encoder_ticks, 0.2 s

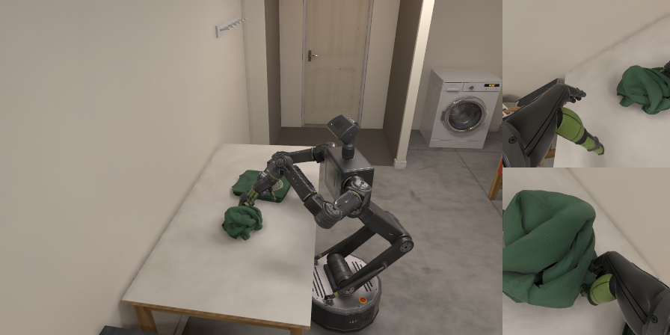R joints 72 28 -75 96 -139 82 -114, 562 -77 23, 0 0 -100, 100 0 0, 7, tips 16 40 121, 21 62 125, 4 63 124, -13 59 122, -28 61 109. L joints 104 46 -68 102 75 -98 51, 507 207 283, 0 0 -100, -100 0 0, 96, tips 15 12 123, 21 -106 124, 4 -106 125, -13 -107 122, -28 -104 102. Torso joints 314. Base. Camera 652 1519 1201, -7 -87 -49, -99 11 -6
2866,2361,1191,3141,466,2979,750,7,16,40,121,21,62,125,4,63,124,-13,59,122,-28,61,109,3226,2576,1277,3207,2904,936,2632,96,15,12,123,21,-106,124,4,-106,125,-13,-107,122,-28,-104,102,314,0,0,2048

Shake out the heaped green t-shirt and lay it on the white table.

2864,2360,1190,3138,466,2977,750,0,19,67,109,20,41,117,4,53,121,-13,56,122,-28,59,109,3226,2576,1277,3207,2904,936,2632,96,15,12,123,21,-106,124,4,-106,125,-13,-107,122,-28,-104,102,314,0,0,2048
